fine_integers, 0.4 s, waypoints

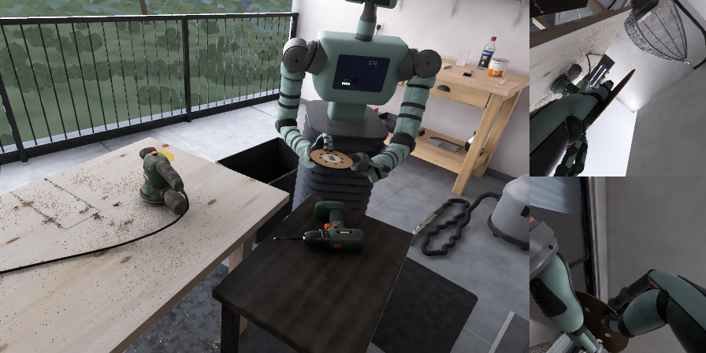R 447 -140 976, 100 1 8, -8 5 100, 0, tips 15 31 105, 21 41 105, 4 42 105. L 484 -124 1019, 14 -43 89, -31 84 45, 24, tips 47 -88 62, 23 -121 81, 3 -129 86. Camera 1412 -335 1434, -86 1 -51, -3 100 7
44744,-14010,97584,11123,11799,12073,0,1493,3088,10465,2101,4102,10523,417,4208,10515,48353,-12367,101898,4652,600,3468,2422,4653,-8773,6199,2267,-12055,8132,320,-12854,8588

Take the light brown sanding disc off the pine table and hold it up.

44749,-13979,97594,11156,11817,12069,930,1395,2385,10449,2182,4997,10532,417,5038,10568,48358,-12355,101907,4654,604,3473,2408,4648,-8770,6301,2277,-12058,8126,324,-12854,8587
